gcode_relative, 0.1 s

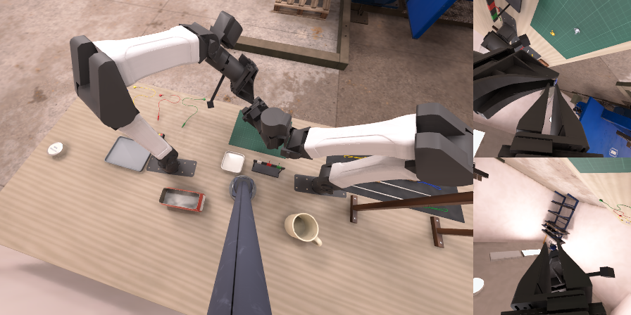R 284 -11 150, 88 46 -15, -46 70 -55, 17. L 290 12 171, -5 -80 -59, 90 22 -37, 10. Camera -105 8 619, 36 5 -93, 14 -99 0

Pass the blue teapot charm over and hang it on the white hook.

T1 G91 G1 X0.0 Y0.0 Z0.0 A0.0 B0.0 C0.0 S16.6
T2 G91 G1 X-1.5 Y0.6 Z-0.2 A-0.1 B0.3 C-0.7 S10.2
